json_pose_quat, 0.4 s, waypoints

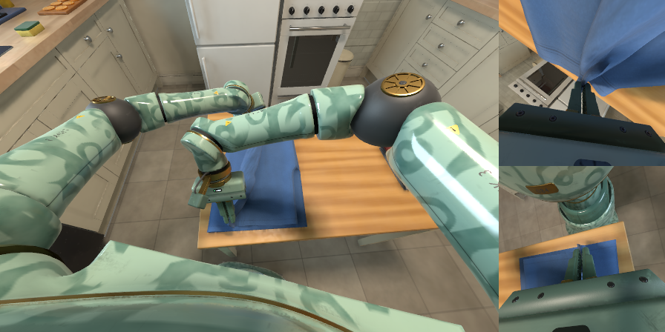R 279 87 69, -42 -24 -87, -28 95 -13, 5. L 714 98 46, 66 -19 -73, -25 86 -45, 5. Base. Camera 177 14 498, 52 11 -85, 20 -98 0
{"right": {"position": [0.279, 0.087, 0.069], "rotation": [0.233, 0.120, -0.960, 0.098], "gripper": 0.005}, "left": {"position": [0.714, 0.098, 0.046], "rotation": [0.324, -0.201, 0.908, -0.175], "gripper": 0.005}, "base": [0.000, 0.000, 0.000]}

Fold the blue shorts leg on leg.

{"right": {"position": [0.278, 0.092, 0.050], "rotation": [0.232, 0.119, -0.960, 0.104], "gripper": 0.000}, "left": {"position": [0.713, 0.100, 0.040], "rotation": [0.323, -0.207, 0.903, -0.194], "gripper": 0.004}, "base": [0.000, 0.001, 0.000]}
